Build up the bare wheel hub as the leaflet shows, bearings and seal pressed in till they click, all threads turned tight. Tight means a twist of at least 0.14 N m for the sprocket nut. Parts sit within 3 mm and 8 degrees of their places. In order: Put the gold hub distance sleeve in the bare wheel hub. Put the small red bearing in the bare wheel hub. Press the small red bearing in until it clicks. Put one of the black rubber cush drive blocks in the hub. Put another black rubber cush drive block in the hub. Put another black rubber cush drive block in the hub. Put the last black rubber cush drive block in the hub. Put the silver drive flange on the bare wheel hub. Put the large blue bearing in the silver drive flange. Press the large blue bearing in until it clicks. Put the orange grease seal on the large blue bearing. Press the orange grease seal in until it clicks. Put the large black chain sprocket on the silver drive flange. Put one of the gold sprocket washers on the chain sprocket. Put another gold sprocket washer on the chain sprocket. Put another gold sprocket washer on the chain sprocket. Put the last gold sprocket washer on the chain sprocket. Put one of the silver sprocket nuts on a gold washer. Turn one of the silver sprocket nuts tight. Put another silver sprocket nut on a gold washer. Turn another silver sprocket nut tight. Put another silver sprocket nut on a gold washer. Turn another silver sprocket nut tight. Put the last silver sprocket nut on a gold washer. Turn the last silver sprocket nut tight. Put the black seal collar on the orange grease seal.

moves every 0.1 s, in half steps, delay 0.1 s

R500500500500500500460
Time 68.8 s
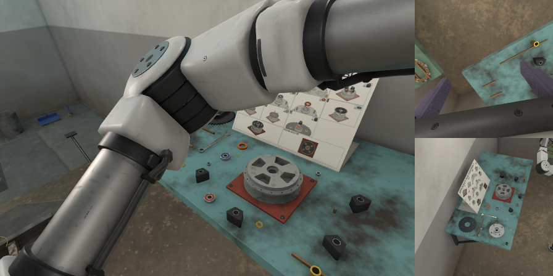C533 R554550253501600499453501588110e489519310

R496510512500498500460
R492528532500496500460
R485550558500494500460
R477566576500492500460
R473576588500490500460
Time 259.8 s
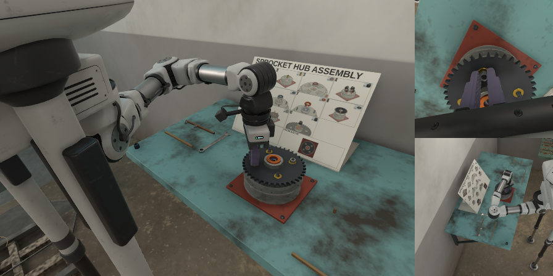C533 R524597368500600500521500598012e464553434

R503500499500570500500
hold
hold
R503500499500500500500
hold
hold
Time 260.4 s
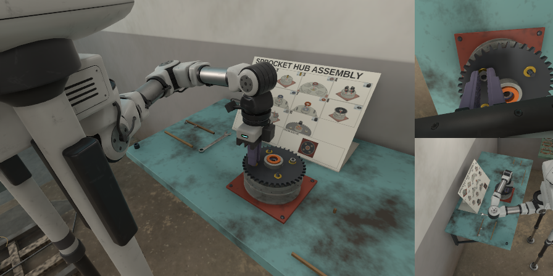C533 R524597368500600500559500581012e464554434

R503500499500498500510
R503500499500498500508
hold
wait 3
R498500499500476500500
R500500500501434498500
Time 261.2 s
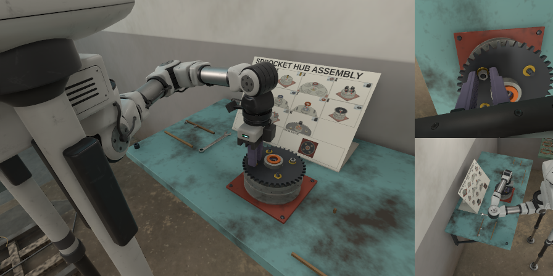C533 R524597368500600500558500582020e464554434

R500500500501400498500
R500500500500386500500
R500500500498384499500
R499500502500384500500
R500500500500384500500
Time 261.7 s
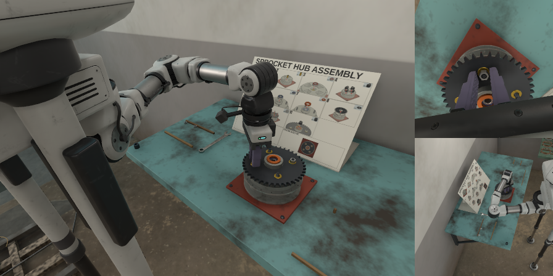C533 R524597368501600500473500596020e463548434

R500500500500384500500
R500500500499386497500
R499500502501386498500
R500500500500386500500
R500500500500384500500
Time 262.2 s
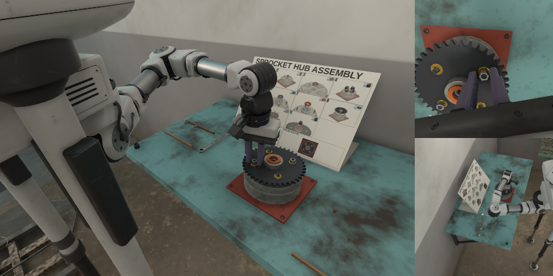C533 R524597368501600501404500529020e462541433

R500500500498384499500
R500498500498384499500
R500500500500386500500
R500500500500386500500
R500500500501386498500
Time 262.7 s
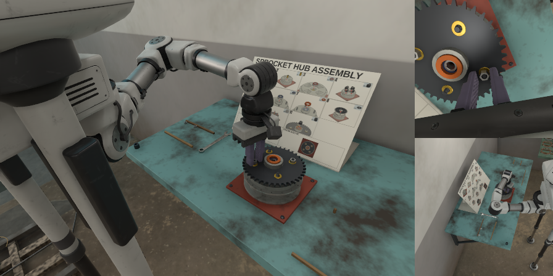C533 R524597368500600500424500435020e460532431

R500500500501384498500
R500500500500384500500e496472491
R500498500500384500500e499504502
R500500500500386500500
R500500500501386498500e499500502
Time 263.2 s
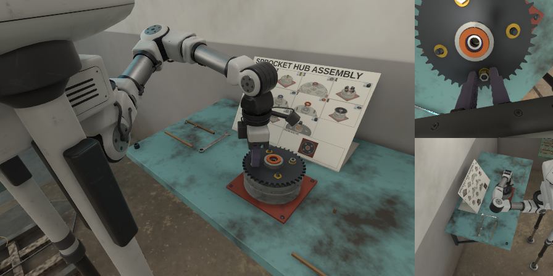C533 R524597368500600500515500401020e460528430

R500500500501386498500e499504502
R500500500500384500500
R500500500500384500500e499504502
R500500500500384500500e502506501
R498500499500410500500
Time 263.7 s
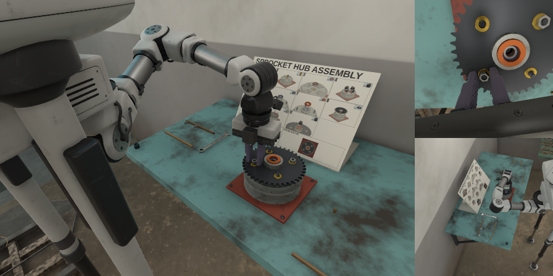C533 R524597368500600500592500460020e460529430

R500500500500452500500
R500500500
hold
hold
R500500500500500500480
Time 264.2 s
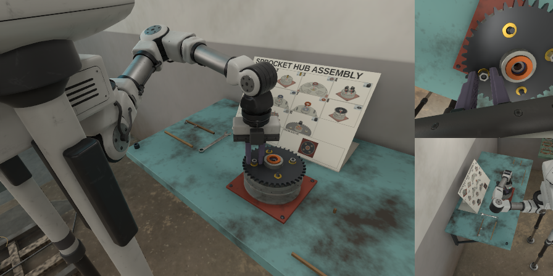C533 R524597368500600500600500490020e459527430

hold
hold
hold
hold
hold
R500500500500524500500
